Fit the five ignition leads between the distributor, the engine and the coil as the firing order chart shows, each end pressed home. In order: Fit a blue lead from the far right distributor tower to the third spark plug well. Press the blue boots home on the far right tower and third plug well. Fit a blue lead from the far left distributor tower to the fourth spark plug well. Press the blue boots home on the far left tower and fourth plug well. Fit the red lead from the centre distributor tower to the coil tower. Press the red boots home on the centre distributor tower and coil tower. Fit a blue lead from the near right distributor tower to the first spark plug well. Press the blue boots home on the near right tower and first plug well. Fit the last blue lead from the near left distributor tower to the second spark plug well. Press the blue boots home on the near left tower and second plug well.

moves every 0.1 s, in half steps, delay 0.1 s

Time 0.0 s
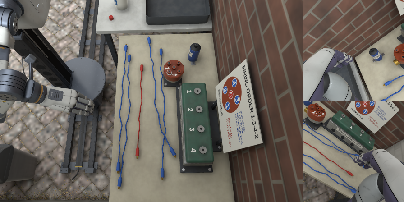C569 R423679318499600500600501501096t515488623i521606624m504606625r487607622l472604602e339685315 L485661427500600500400500500096t515512623i521394624m504394625r487393622l472396602e432643500

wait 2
R503504497500502500500
R509512490502506499500e503508503
R515520485502510499500e509516505
R522526480502512499500e514522507
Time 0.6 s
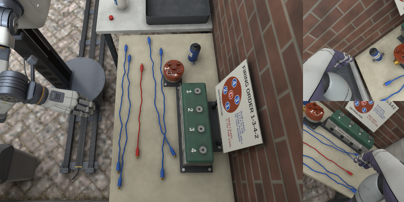C569 R425681316500600501600500497096t515488623i521606624m504606625r487607622l472604602e340687315 L485661427500600500400500500096t515512623i521394624m504394625r487393622l472396602e432643500

R527534476502514499500e519526509
R534544473502516499500e522532512
R541550474502518499500e528536515
R548556476502520499500e535538516
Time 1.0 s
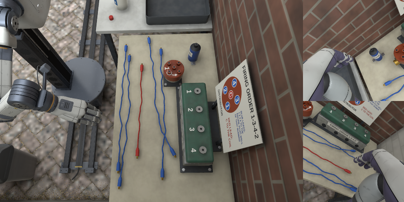C569 R431689311500600502599500486096t515488623i521606624m504606625r487607622l472604602e345693318 L485661427500600500400500500096t515512623i521394624m504394625r487393622l472396602e432643500

R556562479500520500500e543540519
R566566486498518501500e550540522
R576566495496518502500e558538526
R582564505492516501500e566536529
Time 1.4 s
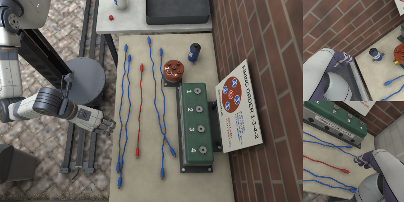C569 R444702308499600502596501473096t515488623i521606624m504606625r487607622l472604602e355701322 L485661427500600500400500500096t515512623i521394624m504394625r487393622l472396602e432643500

R591556516489512500500e572532533
R598548527485510500500e579526534
R603534535480508499500e582518535
R607522544477504497500e585510538
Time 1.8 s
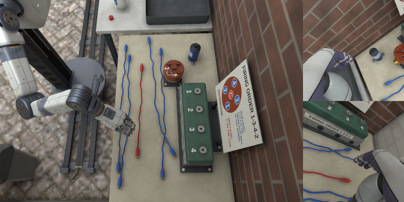C569 R463712312498600492594499466096t515488623i521606624m504606625r487607622l472604602e371706329 L485661427500600500400500500096t515512623i521394624m504394625r487393622l472396602e432643500

R608506553472500494500e588500539
R607496560468496496500e586494540
R600484563464492497500e581486538
R589478563463488500500e575480536
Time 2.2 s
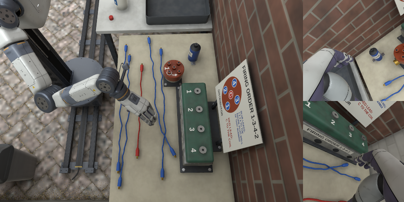C569 R485712322500596471594490469096t515488623i521606624m504606625r487607622l472604602e388704337 L485661427500600500400500500096t515512623i521394624m504394625r487393622l472396602e432643500

R575478562460484503500e566478533
R562480556460482508500e558476530
R552482552460482512500e551476529
R541484546460482514500e543476526
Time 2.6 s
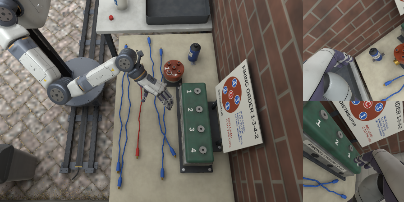C569 R499707333500584446598489483096t515488623i521606624m504606625r487607622l472604602e401699343 L485661427500600500400500500096t515512623i521394624m504394625r487393622l472396602e432643500

R531488539463482515500e534478520
R523488529469486515500e528480516
R517490521473488513500
R513490516480492510500
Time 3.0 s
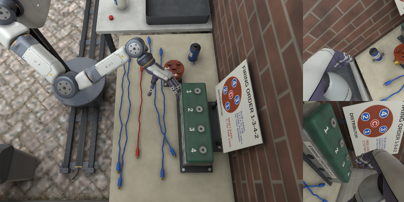C569 R504704339499569428600497495096t515488623i521606624m504606625r487607622l472604602e407695347 L485661427500600500400500500096t515512623i521394624m504394625r487393622l472396602e432643500

R509494511485494506500
R504496505493496503500
hold
hold
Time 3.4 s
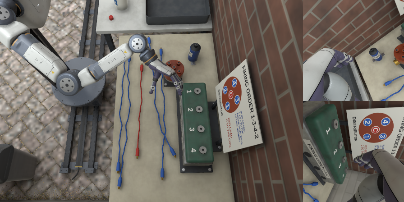C569 R505703340499564423600500499096t515488623i521606624m504606625r487607622l472604602e409694348 L485661427500600500400500500096t515512623i521394624m504394625r487393622l472396602e432643500

R500500500
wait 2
B500495500
B500484500
B500470500
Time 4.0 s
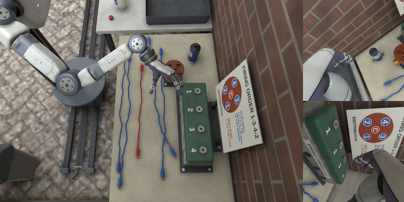C569 R505703340499564423600500499096t515488623i521606624m504606625r487607622l472604602e409695346 L485661427500600500400500500096t515512623i521394624m504394625r487393622l472396602e432643497

B500457500
B501447500
B501440500
B500436499
